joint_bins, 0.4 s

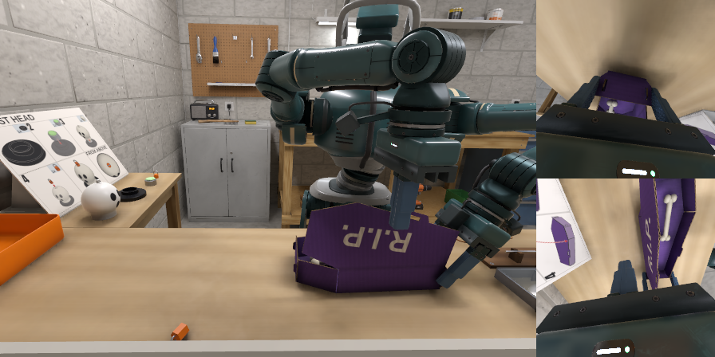R joints 111 3 -107 52 -63 90 -58, 563 -20 170, 0 1 -100, -97 -25 0, 0. L joints 104 44 -117 108 -70 44 -31, 446 90 31, 5 -50 -87, 99 11 0, 85. Torso joints 337. Base. Camera 938 -144 341, -94 -16 -31, -18 98 2

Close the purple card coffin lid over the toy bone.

131 147 128 171 126 118 147 1 128 128 128 128 128 128 127 183 128 128 128 128
